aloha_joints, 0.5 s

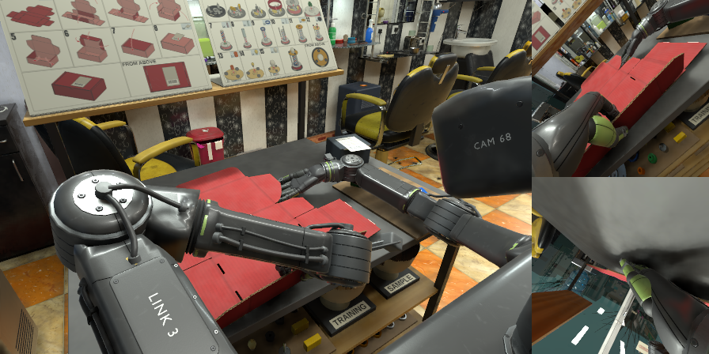R joints 62 31 -46 52 137 -62 105, 677 -139 965, 33 76 56, 10 56 -82, 28, tips 56 104 74, 27 141 100, 5 153 102, -17 142 101, -40 123 85. L joints 115 15 -102 135 58 -88 115, 365 -13 901, 20 -1 -98, -96 17 -20, 0, tips 15 -40 124, 19 -53 125, 5 -50 123, -12 -47 121, -27 -50 108. Torso joints 285. Base. Camera 11 252 1366, 77 -41 -49, -49 -87 -3
[2.006, 0.262, -1.788, 2.362, 1.004, -1.537, 1.999, 0.00, 0.015, -0.040, 0.124, 0.019, -0.053, 0.125, 0.005, -0.050, 0.123, -0.012, -0.047, 0.121, -0.027, -0.050, 0.108, 1.091, 0.542, -0.795, 0.905, 2.387, -1.083, 1.832, 0.30, 0.056, 0.104, 0.074, 0.027, 0.141, 0.100, 0.005, 0.153, 0.102, -0.017, 0.142, 0.101, -0.040, 0.123, 0.085, 0.285, 0.000, 0.000, 0.000]

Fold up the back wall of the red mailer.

[2.001, 0.253, -1.797, 2.363, 0.994, -1.545, 2.007, 0.00, 0.011, -0.064, 0.112, 0.020, -0.037, 0.118, 0.005, -0.044, 0.119, -0.012, -0.046, 0.120, -0.026, -0.050, 0.109, 1.091, 0.542, -0.795, 0.906, 2.388, -1.083, 1.833, 0.29, 0.056, 0.104, 0.074, 0.026, 0.143, 0.096, 0.005, 0.153, 0.102, -0.017, 0.145, 0.098, -0.040, 0.123, 0.085, 0.285, 0.000, 0.000, 0.000]
